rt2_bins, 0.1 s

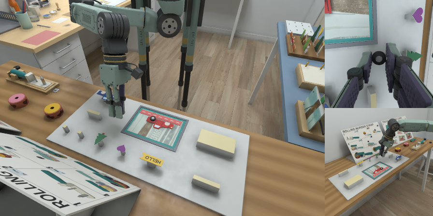R 689 -163 76, 38 -1 -93, 85 -39 35, 20. Base. Camera 1110 -30 496, -72 1 -69, 0 100 2

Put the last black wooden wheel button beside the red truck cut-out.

0 126 146 126 128 128 128 223 128 128 128
